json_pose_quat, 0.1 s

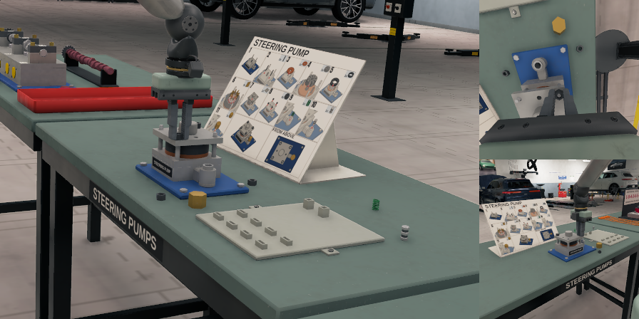R 517 -3 103, 0 0 -100, -100 7 0, 16. Base. Camera -182 -1392 460, 50 83 -25, 86 -50 7
{"arm": {"position": [0.517, -0.003, 0.103], "rotation": [0.001, -0.681, 0.732, -0.001], "gripper": 0.016}, "base": [0.000, 0.000, 0.000]}

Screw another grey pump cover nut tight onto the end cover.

{"arm": {"rotation": [0.001, -0.484, 0.875, 0.003], "gripper": 0.000}}
